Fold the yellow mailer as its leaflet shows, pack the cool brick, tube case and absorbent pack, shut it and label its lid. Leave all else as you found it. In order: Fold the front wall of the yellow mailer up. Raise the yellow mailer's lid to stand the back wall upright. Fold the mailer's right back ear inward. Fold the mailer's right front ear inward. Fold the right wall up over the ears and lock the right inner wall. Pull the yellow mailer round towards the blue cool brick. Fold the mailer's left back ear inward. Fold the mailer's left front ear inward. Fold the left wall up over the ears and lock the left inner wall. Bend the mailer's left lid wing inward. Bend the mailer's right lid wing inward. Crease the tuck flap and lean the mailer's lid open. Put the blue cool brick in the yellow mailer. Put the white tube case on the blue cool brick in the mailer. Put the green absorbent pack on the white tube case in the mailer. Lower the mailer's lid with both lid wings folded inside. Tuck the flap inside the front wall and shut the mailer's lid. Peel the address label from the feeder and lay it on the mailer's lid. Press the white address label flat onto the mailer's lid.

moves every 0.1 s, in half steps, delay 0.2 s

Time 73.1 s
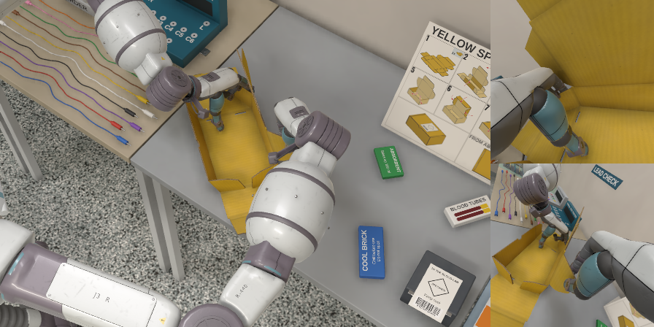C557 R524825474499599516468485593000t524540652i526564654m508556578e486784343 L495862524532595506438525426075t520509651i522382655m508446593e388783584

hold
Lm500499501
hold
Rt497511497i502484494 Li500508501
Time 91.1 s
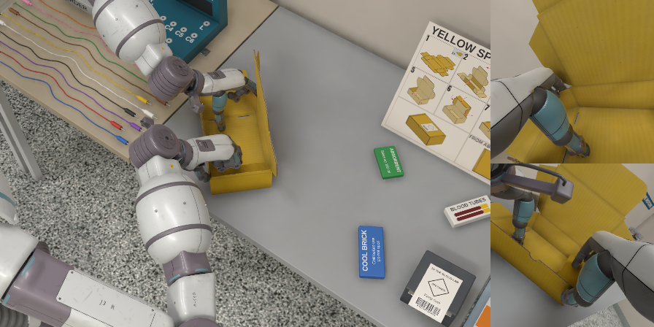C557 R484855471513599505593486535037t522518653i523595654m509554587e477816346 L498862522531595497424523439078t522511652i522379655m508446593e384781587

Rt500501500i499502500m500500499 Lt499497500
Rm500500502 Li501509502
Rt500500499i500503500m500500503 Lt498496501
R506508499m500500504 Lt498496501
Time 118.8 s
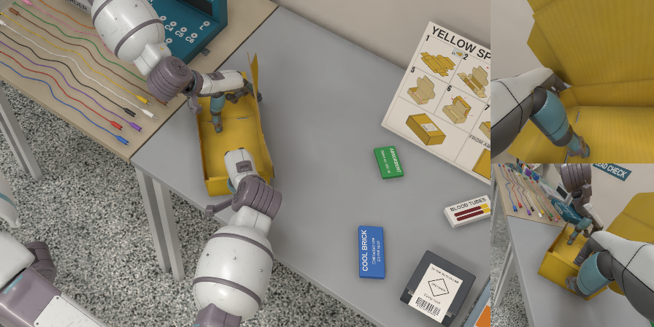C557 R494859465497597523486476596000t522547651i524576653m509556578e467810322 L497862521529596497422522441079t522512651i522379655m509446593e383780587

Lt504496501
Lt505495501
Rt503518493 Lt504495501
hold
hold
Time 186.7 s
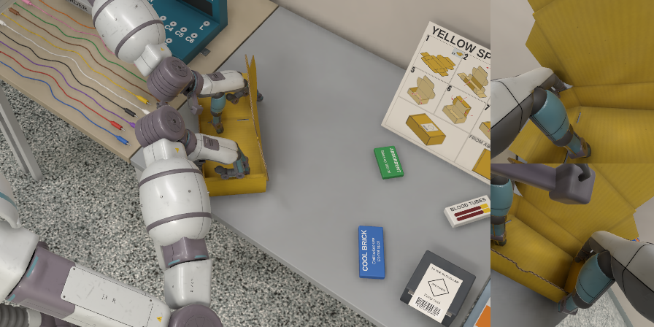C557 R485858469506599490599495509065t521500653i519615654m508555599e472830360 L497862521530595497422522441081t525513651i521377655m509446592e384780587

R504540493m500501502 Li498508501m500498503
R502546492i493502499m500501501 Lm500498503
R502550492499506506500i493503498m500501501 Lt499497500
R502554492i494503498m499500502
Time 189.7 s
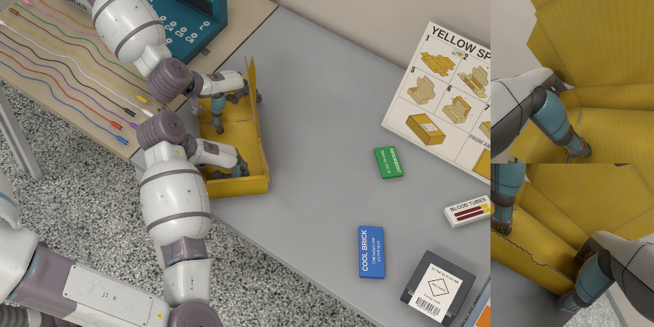C557 R484866469506599486599495510059t523505654i521616654m508552594e471832361 L497862521530595497423522440078t525512651i522382656m509446593e384781587

Rt499497500 Lm499498502
Rt499497500m501502500 Lt492496500i498505502
Rt499497500m501502500 Li499506502
Rm501502500 Li499505501m499499501
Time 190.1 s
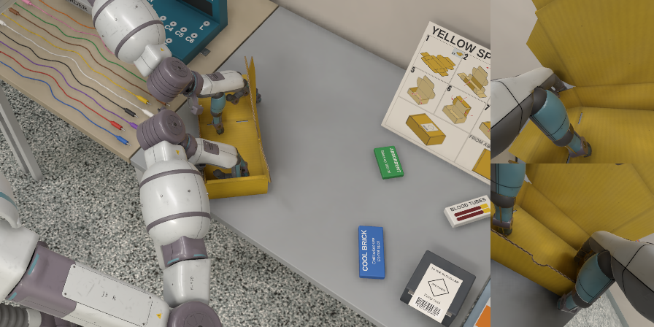C557 R484866469506599487599495510062t522502654i521616654m509553593e471832361 L497863521530595496423522440078t525512651i521381655m509445594e384781587

Rt500498500m501502501 Lt491495500i499507501
Li498505500m500498501
Lt491496500i498503500
Li498502500
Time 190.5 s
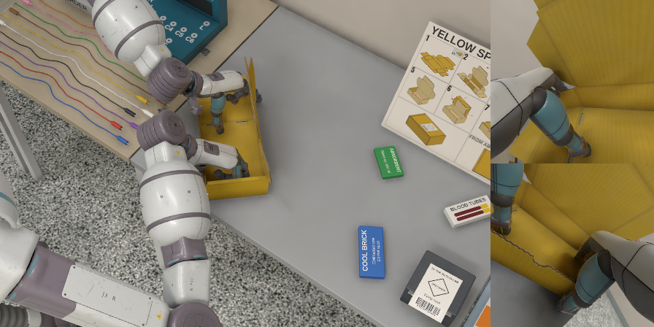C557 R484866469506599487599495509066t522499654i521616654m509554593e471832360 L497863521530595496424522439078t525511651i522381655m508445593e384781587

Lt490496500i498503501
Rt500501499m500501501
Li499503500
Lt489496499m500500501
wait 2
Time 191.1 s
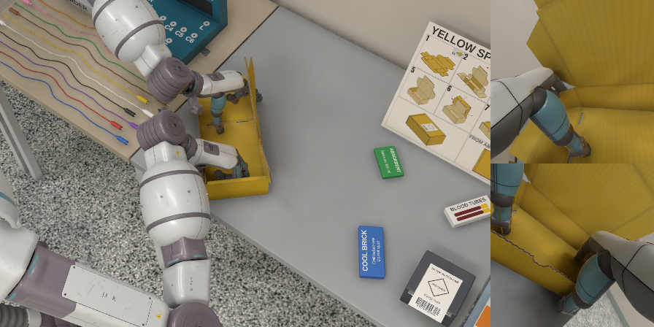C557 R484866469506599487599495509065t522500653i521616654m509554593e471832360 L497863521530595496424522439079t524512651i521379655m509445593e384781587

Lt488495500m500500499
hold
Rt500500501 Lt487495500i500502501
Li500503501
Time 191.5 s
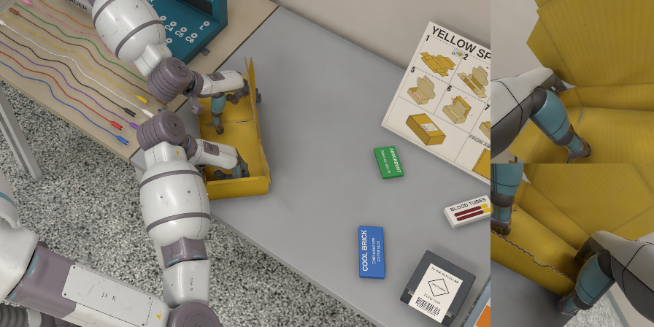C557 R484866469506599487599495509065t522500653i521616654m508554593e470832360 L497863521530595495424521439078t524512651i521381655m509445593e384781587

Lt486495499
Li500505501
hold
Lt486495499
Li500504501m499500501
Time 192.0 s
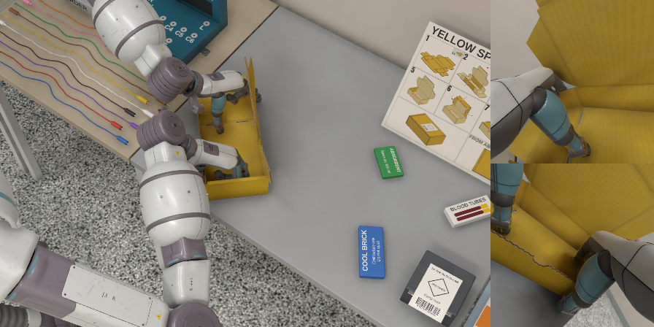C557 R484866469506599487599495509066t522499653i521616654m508555593e470832360 L497863521530595495424521438077t522511651i522382655m509446592e384781587

Lt489496500
Lt490497500i500503501
Lt491497500i500502501m500499501
Rt499501499 Li499502500
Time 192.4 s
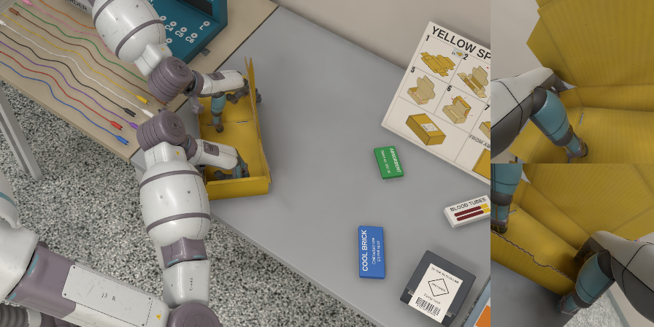C557 R484866469506599487599495509066t522499653i521616654m508555593e470833360 L497863521530595495424521438076t520510651i522382656m508446593e384781587

Lt492497499
Li499502500
Lm500499501
Rt500499500 Lt493497500
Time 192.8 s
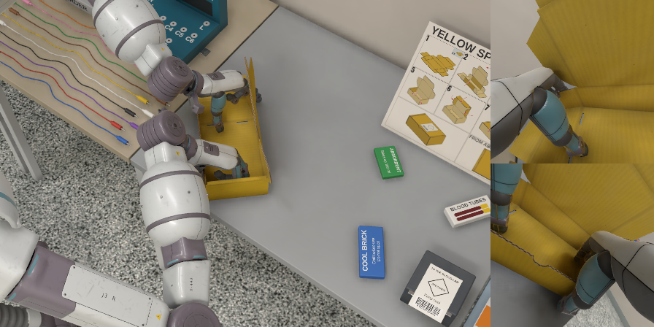C557 R484866469506599487599495509065t521500653i521616654m508555593e470833360 L497863521530595496424521439076t520510651i522381655m508446593e384781587

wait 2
Rt501500501 Lt494498500
Li499501500m501499501
Lt494498500
Lt494498500
Lt495498500
hold
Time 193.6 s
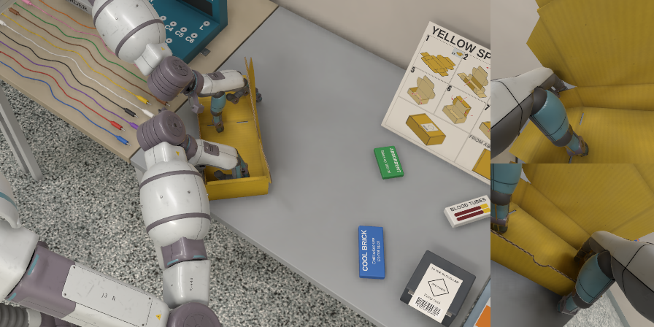C557 R484866469506599487599495509066t521499653i521616654m508555593e470833360 L497863521529596495424520439076t521510652i522380655m509445594e384781587

Rt500501500 Li500501500
Lt495498500m499500500
Li500502501
Lt495498500i500501500
hold
Rm501500500
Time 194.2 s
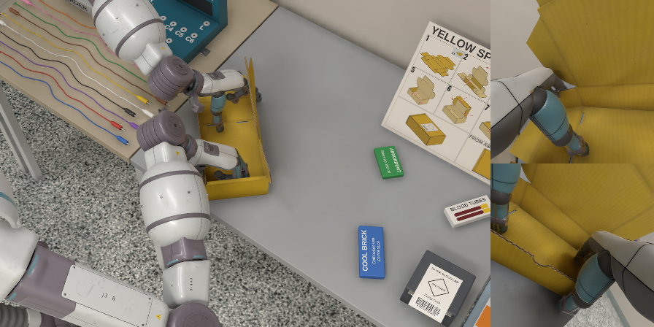C557 R484866469506599487599495509065t521500653i521616654m508555593e470833360 L497863521529596495424520439077t521510652i522379655m508445593e384781587

Lt495498500m500500499
hold
Li499501501
Li499502501
Rt500500499 Li499504501
Li500504501m500500501
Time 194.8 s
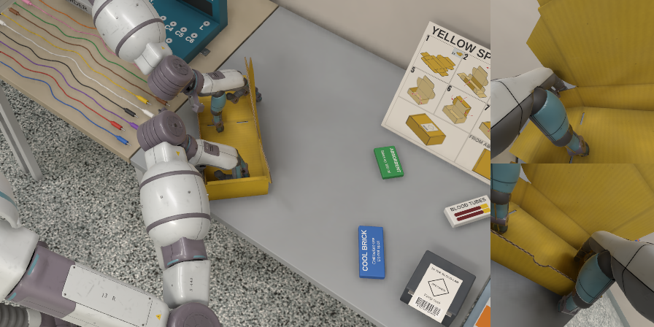C557 R485866469506599487599495509065t521500653i521616654m509554593e470833360 L497863522529596495424520439077t522510652i522380655m508446592e384781587

Rm500500501 Li500502500
Lt496497500
Rt500500501 Li500501500
Li500501500
Rm500501500
hold
Li500502501
Li500503501
Li500502501m500499501
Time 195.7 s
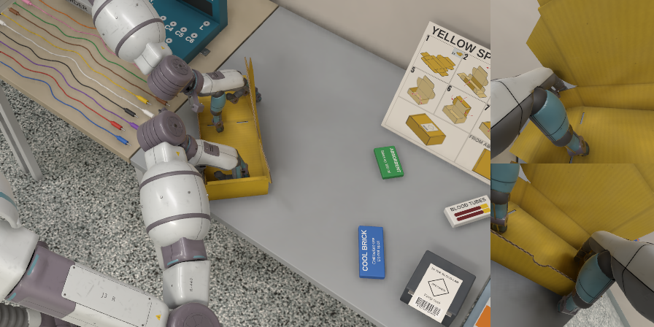C557 R484867469506599487600495508066t521499653i521616654m508554593e470833360 L497863521529596495423520439077t522510652i522379655m508446593e383780587

Rm501500500 Li500502500
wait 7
Rt500501500 Li500502501
Li499502501
Li500504501
Lt496498500i499504501m500500499
hold
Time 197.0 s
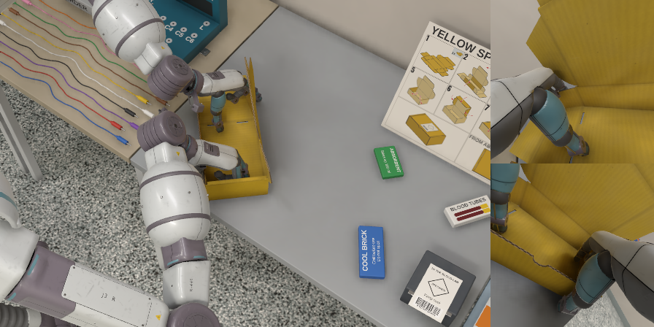C557 R485867469506599487600495509065t521500653i521616654m508554593e470833360 L497863521529596495423520439077t522510652i522379655m508445593e384780587

Li499503500
Li500503500m500500501
Li500502500
Rm501501501 Li500501501
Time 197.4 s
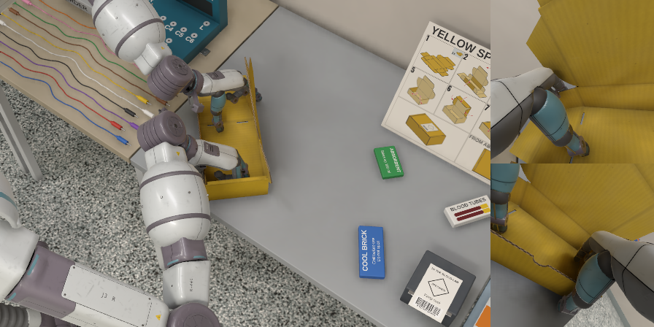C557 R485867469506599487600495509065t521500653i521616654m508554593e470833360 L497863521529596495423520439075t522510652i522382655m509446592e383781587

Li499500500m500499501
Li500502500
Li500503500
Li500501500
Li500502501
Rm501500500 Li500503501
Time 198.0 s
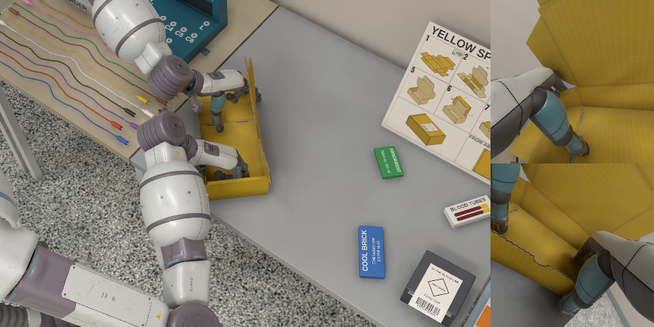C557 R484867469506599487599495509065t521500653i521616654m509555593e470833360 L497863521529596495423520439076t522510652i522380655m509446593e384780587

Li500502501
Li499502500
hold
Rt500500499 Li499502500
hold
Rm500500501 Li500502501
Rt500499500
Rt500500501 Li500502500
Rt500500501
Li500502500
Li500502501
Li500503501
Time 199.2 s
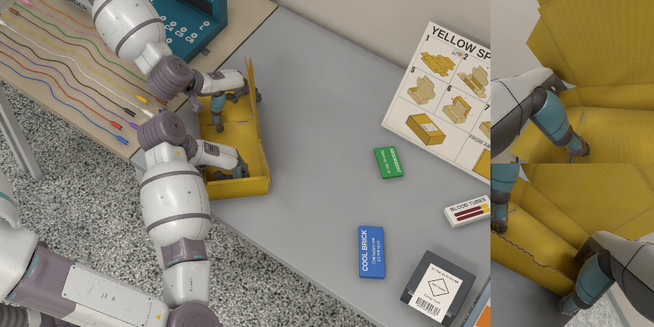C557 R484867469506599487600495509065t521499653i521616654m508554593e470833360 L497863521529596495423520439076t522510652i522380655m509445593e384780587

Rm500501500 Li500502500
Lm499500500
hold
Lt495498499i499503501
Rm501500500 Li499504501
hold
Rt500501500 Li500502500m501500500
